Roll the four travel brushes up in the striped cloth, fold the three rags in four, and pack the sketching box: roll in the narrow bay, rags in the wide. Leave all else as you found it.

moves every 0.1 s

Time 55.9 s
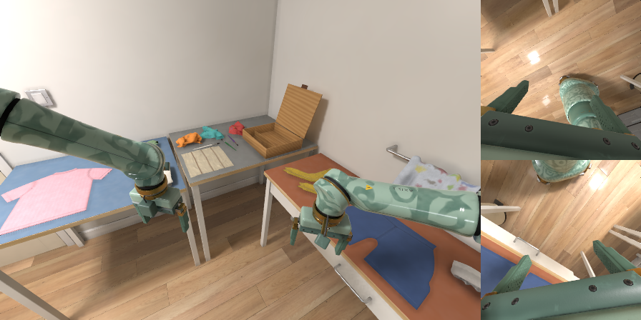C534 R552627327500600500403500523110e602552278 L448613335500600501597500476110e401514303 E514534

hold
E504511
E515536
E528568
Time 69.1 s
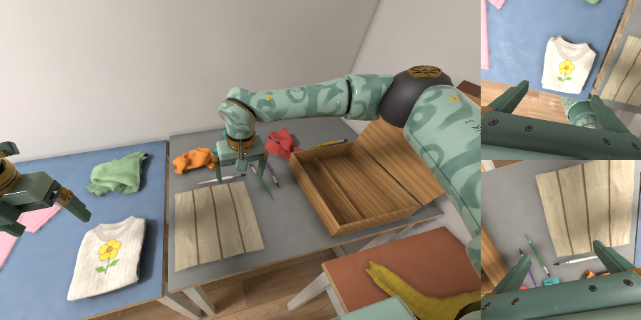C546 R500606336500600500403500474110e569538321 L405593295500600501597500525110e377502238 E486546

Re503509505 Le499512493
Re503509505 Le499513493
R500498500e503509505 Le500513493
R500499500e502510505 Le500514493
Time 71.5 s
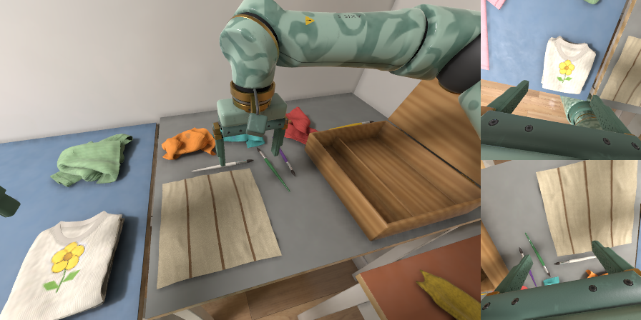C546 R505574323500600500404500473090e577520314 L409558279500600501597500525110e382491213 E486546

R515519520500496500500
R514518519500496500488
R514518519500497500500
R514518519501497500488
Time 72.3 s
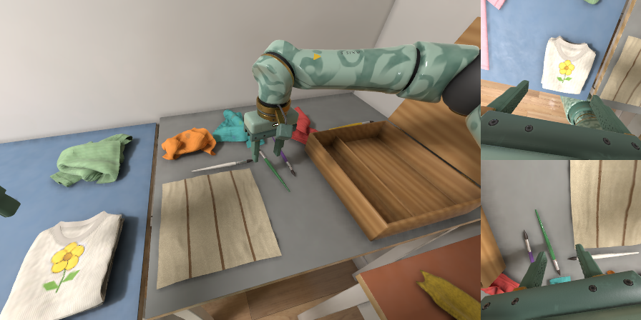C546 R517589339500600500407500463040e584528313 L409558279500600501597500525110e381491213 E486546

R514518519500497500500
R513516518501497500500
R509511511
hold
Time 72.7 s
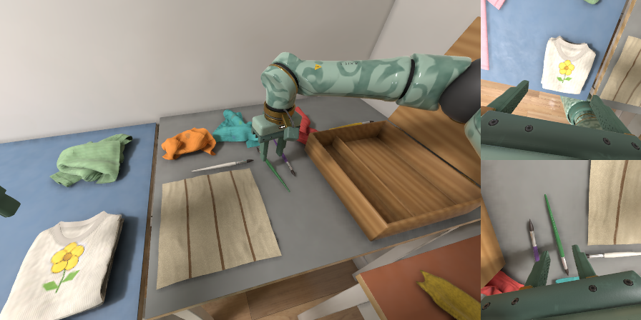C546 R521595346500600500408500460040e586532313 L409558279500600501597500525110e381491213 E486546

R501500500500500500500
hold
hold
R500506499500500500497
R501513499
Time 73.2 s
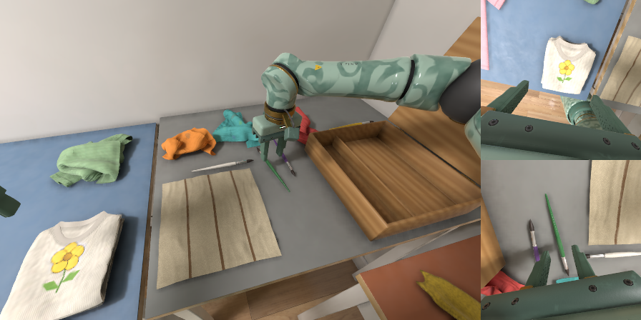C546 R521596346500600500408500460037e586532313 L409558279500600501597500525110e381491213 E486546

R501517500500500500497
R501516500500500500495
R501511500
R501508500
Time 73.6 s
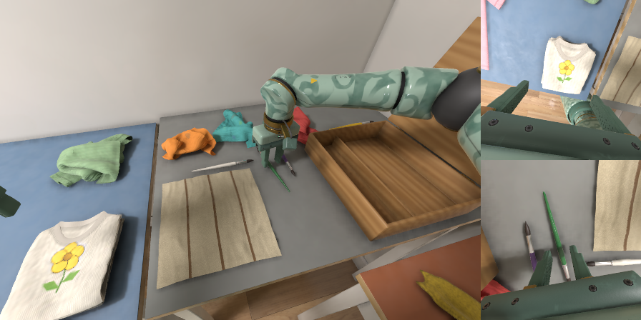C546 R522602346500600499408500460032e586536314 L409558279500600501597500525110e381491213 E486546

R500506500
R500506499
hold
R500501499500500500497
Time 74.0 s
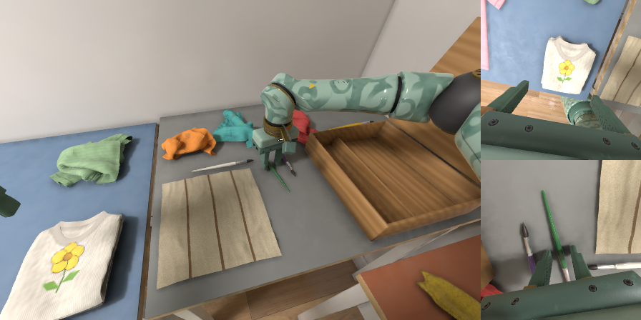C546 R522605346500600499408500460032e586537314 L409558279500600501597500525110e381491213 E486546

R500499500500500500497
R500499500500500500496
hold
R500500499501500500496
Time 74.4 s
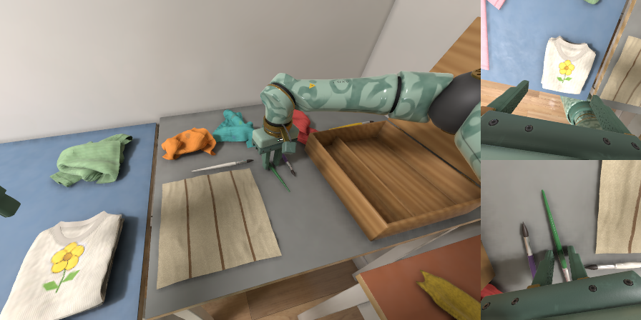C546 R522605346500600499408500460025e586537314 L409558279500600501597500525110e381491213 E486546

hold
R501499499500500500496
R500499500
R500499500500500500496
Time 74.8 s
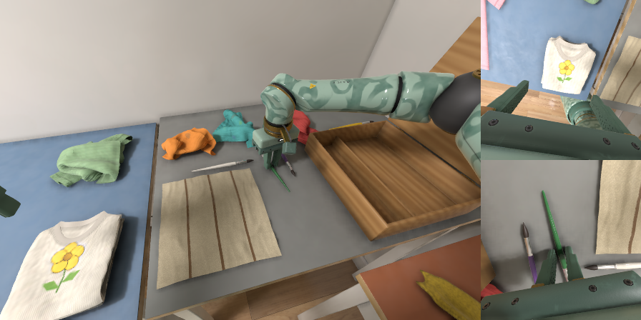C546 R522605346500600500408500460017e586537314 L409558279500600501597500525110e381491213 E486546

hold
R500500499500500500496
hold
R501500500500500500497
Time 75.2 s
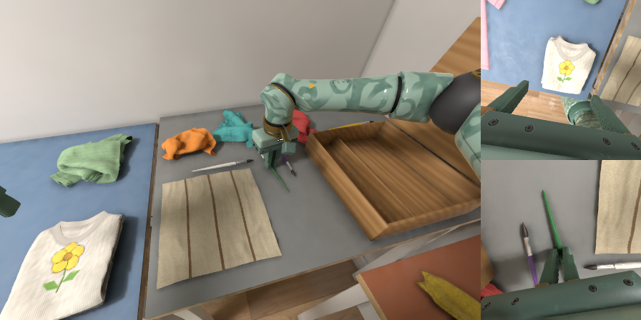C546 R522604346500600500408500460009e586537314 L409558279500600501597500525110e381491213 E486546

hold
R501503499500500500497
hold
hold
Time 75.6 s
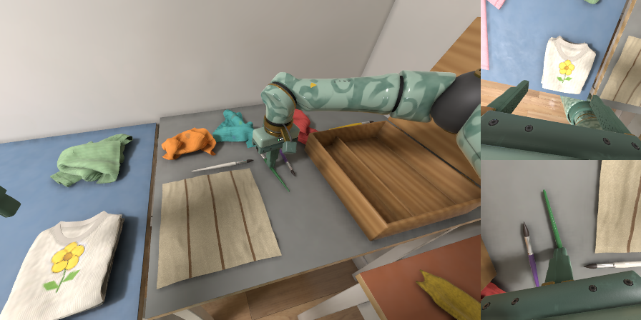C546 R522604346500600501408500460000e586536314 L409558279500600501597500525110e381491213 E486546

hold
R500500500500500500500
hold
hold
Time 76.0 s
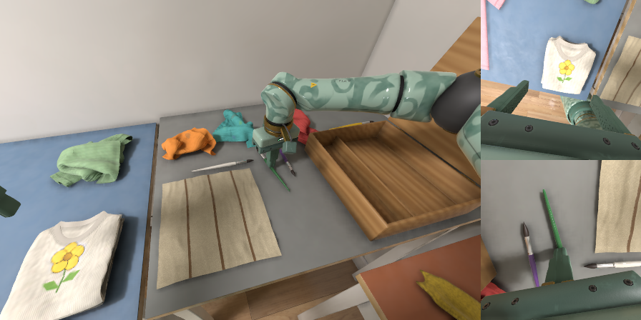C546 R522604346500600501408500460000e586536314 L409558279500600501597500525110e381491213 E486546

hold
hold
R500499499500500500528
R500498499
hold
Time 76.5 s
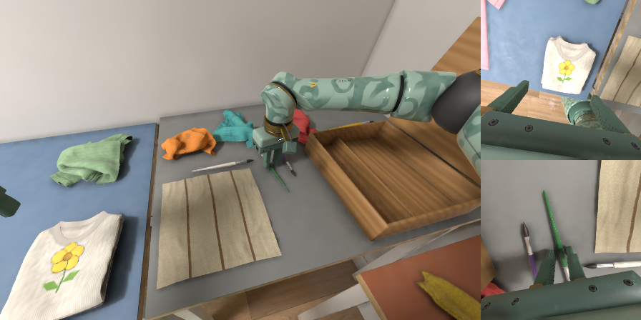C546 R522604346500600501408500460028e586536313 L409558279500600501597500525110e381491213 E486546

hold
R500501499
R500504500
R500505500
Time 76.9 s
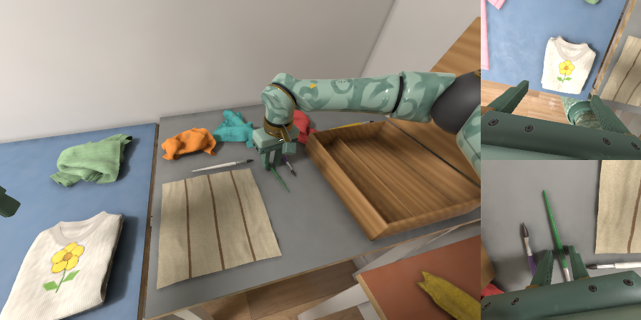C546 R522605346500600501408500460028e586537314 L409558279500600501597500525110e381491213 E486546

R500505500
R501504499
R501504499
hold
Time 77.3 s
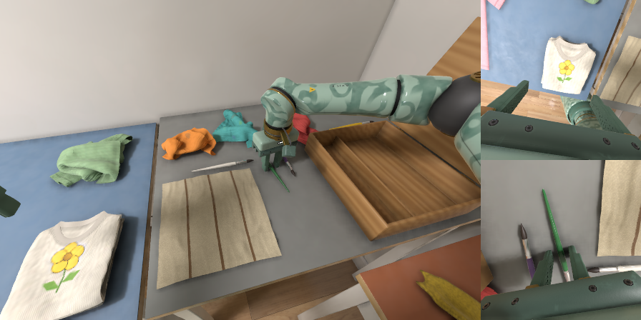C546 R522606346500600501408500460028e586538314 L409558279500600501597500525110e381491213 E486546

hold
R500500500500500500496
R500499500
R500498499500500500496
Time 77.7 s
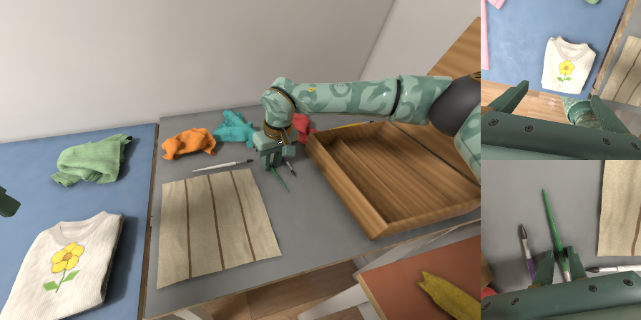C546 R522606346500600500408500460020e586538314 L409558279500600501597500525110e381491213 E486546

hold
R500499500500500500496
hold
R500500500500500500496
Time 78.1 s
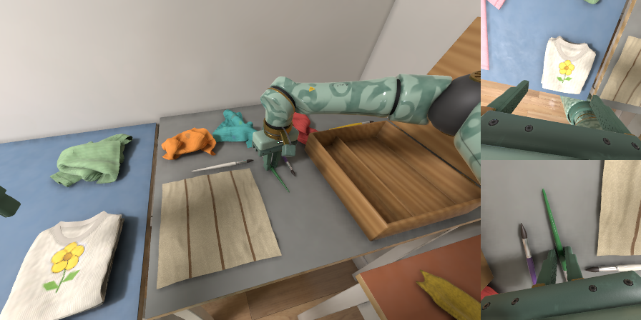C546 R522606346500600500408500460012e586538314 L409558279500600501597500525110e381491213 E486546

hold
R501499499500500500497
hold
R500499499500500500497
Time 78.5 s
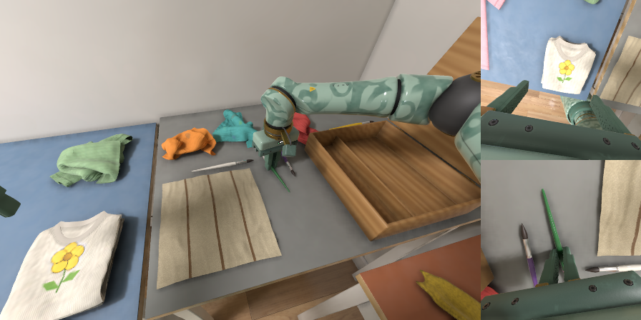C546 R522606346500600500408500460010e586538314 L409558279500600501597500525110e381491213 E486546

hold
hold
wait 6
R500489499500502500500
R500480498500504500500
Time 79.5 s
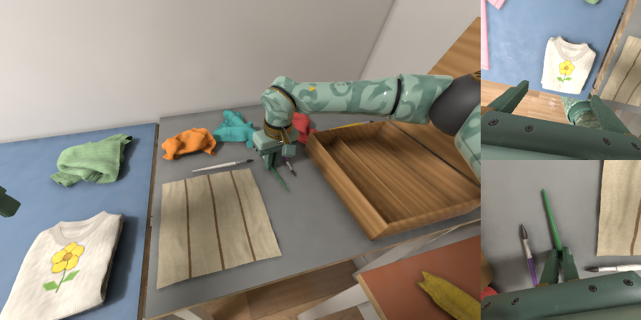C546 R522605345500600500408500461009e586537313 L409558279500600501597500525110e381491213 E486546

R499477498500505500500
R498482497500506500500
R496488497500510500500
R495492495500515500500
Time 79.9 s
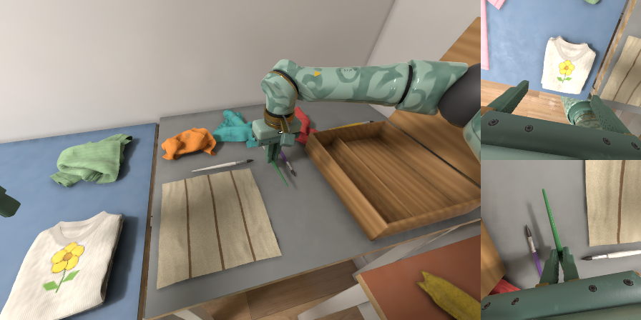C546 R521597345500600500405500470009e586533313 L409558279500600501597500525110e381491213 E486546

R492493494500517500500
R490493493499517500500
R487494492499517500500
R486495491500517500500
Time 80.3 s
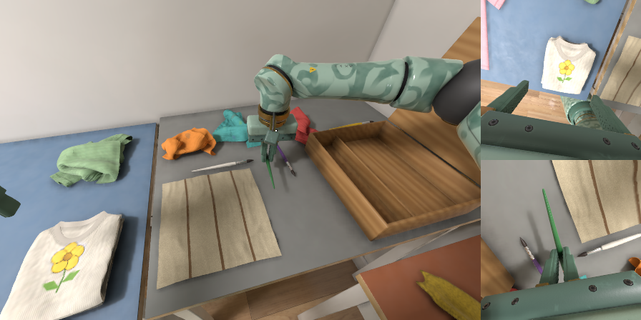C546 R517595342500600500400500495009e584533314 L409558279500600501597500525110e381491213 E486546

R484496489500517500500
R483496489500517500500
R482497489500517500500
R482497489500517500500
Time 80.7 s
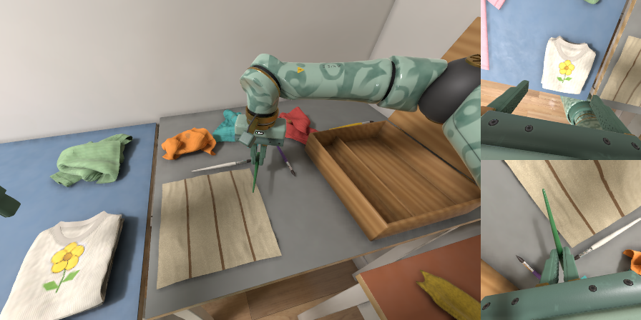C546 R510593338500600500402500519009e579533316 L409558279500600501597500525110e381491213 E486546

R482497489500517501500
R482498490500517501500
R483498490500517500500
R484499491500517500500
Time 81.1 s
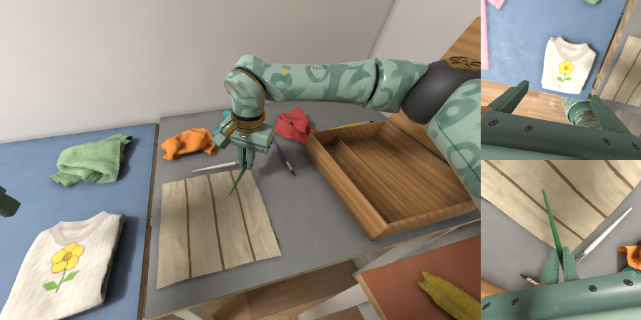C546 R502592333500600500410500543009e573534317 L409558279500600501597500525110e381491213 E486546

R484500491500517500500
R484501491500517500500
R483501491500518500500
R482502491500518501500
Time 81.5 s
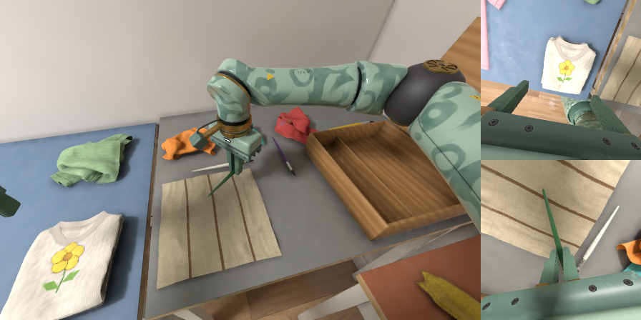C546 R496593330500600500424500564009e567536318 L409558279500600501597500525110e381491213 E486546

R482503491500518501500
R482504491500518500500
R483505491500518500500
R484506492500518500500
